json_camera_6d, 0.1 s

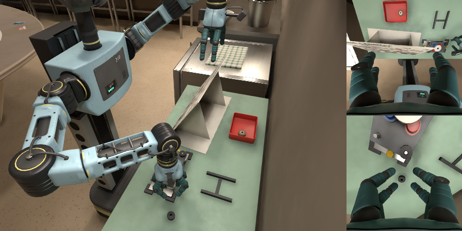R -8 240 706, 6 81 59, 99 -12 6, 34, tips 18 -25 131, 19 25 131, -19 22 131, -19 -22 130. L 135 -229 739, 4 74 67, -37 63 -68, 112, tips 19 66 131, 19 -66 131, -19 -66 131, -19 66 131. Base. Camera 729, -5 -74 -67
{"right": {"position": [-0.008, 0.240, 0.706], "rotation": [-0.118, -0.579, 0.807, 0.991, -0.118, 0.060], "gripper": 0.034, "thumb": [0.018, -0.025, 0.131], "index": [0.019, 0.025, 0.131], "middle": [-0.019, 0.022, 0.131], "ring": [-0.019, -0.022, 0.130]}, "left": {"position": [0.135, -0.229, 0.739], "rotation": [0.928, 0.216, -0.303, -0.369, 0.632, -0.681], "gripper": 0.112, "thumb": [0.019, 0.066, 0.131], "index": [0.019, -0.066, 0.131], "middle": [-0.019, -0.066, 0.131], "ring": [-0.019, 0.066, 0.131]}, "base": [0.000, 0.000, 0.000]}

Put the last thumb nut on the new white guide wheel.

{"right": {"position": [-0.007, 0.293, 0.667], "rotation": [-0.143, -0.574, 0.806, 0.988, -0.135, 0.079], "gripper": 0.033, "thumb": [0.018, -0.025, 0.132], "index": [0.019, 0.024, 0.131], "middle": [-0.019, 0.024, 0.131], "ring": [-0.019, -0.024, 0.131]}, "left": {"position": [0.135, -0.228, 0.738], "rotation": [0.928, 0.217, -0.303, -0.369, 0.633, -0.680], "gripper": 0.112, "thumb": [0.019, 0.066, 0.131], "index": [0.019, -0.066, 0.131], "middle": [-0.019, -0.066, 0.131], "ring": [-0.019, 0.066, 0.131]}, "base": [0.000, 0.000, 0.000]}
